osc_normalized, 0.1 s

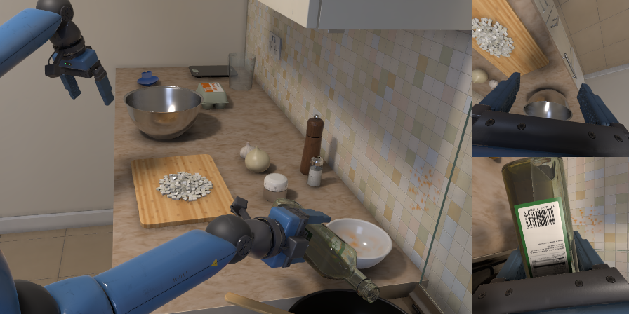R 712 -393 128, 88 -30 -36, 34 -12 93, 66. L 760 240 250, 35 1 -94, -13 99 -3, 94. Camera 14 -631 637, 77 46 -44, 53 -84 5

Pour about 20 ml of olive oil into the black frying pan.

[0.000, 0.000, 0.000, 0.000, 0.000, 0.000, -0.19, 0.000, 0.000, 0.000, 0.000, 0.000, 0.000, -1.00]
